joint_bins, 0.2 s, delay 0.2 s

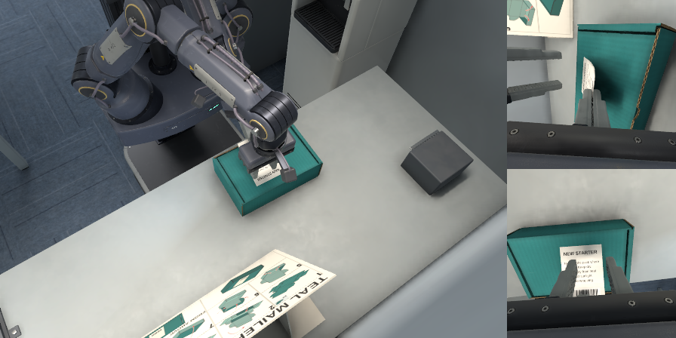R joints -49 55 -46 60 19 87 17, 526 -1 898, -9 1 -100, -7 -100 0, 40. L joints -96 43 -70 125 2 5 -61, 448 24 883, 74 -6 -67, -67 5 -74, 0. Torso joints 361. Base. Camera 872 -269 1689, -40 28 -88, 56 83 1

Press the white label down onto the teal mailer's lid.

128 128 128 128 128 128 128 92 128 128 128 128 128 128 128 0 128 128 128 128
